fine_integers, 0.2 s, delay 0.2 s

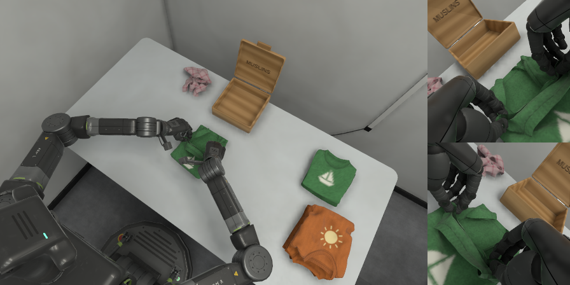R 581 -77 55, 3 16 -99, 94 34 8, 0, tips 17 45 121, 22 58 125, 4 54 124, -12 51 122, -27 53 109. L 593 47 54, 1 -16 -99, -94 34 -7, 0, tips 17 -45 122, 22 -58 126, 5 -57 126, -13 -51 122, -28 -52 110. Base. Camera 264 -312 1072, 34 22 -91, 53 -85 -1
58058,-7680,5548,-17556,-25123,-2193,0,1652,4527,12143,2162,5804,12537,413,5423,12404,-1213,5053,12157,-2738,5271,10932,59346,4737,5394,17446,-25095,2084,0,1662,-4471,12205,2170,-5784,12584,452,-5713,12576,-1282,-5062,12164,-2765,-5227,10954,0,0,0

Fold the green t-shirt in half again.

58493,-7694,5219,-17582,-25134,-2226,0,1866,6795,10951,1987,3987,11770,454,4803,12132,-1214,5046,12158,-2742,5311,10933,59856,4706,5005,17468,-25104,2129,0,1940,-6849,10978,1989,-3933,11803,473,-4770,12122,-1282,-5054,12164,-2757,-5218,10953,-2,-3,-1
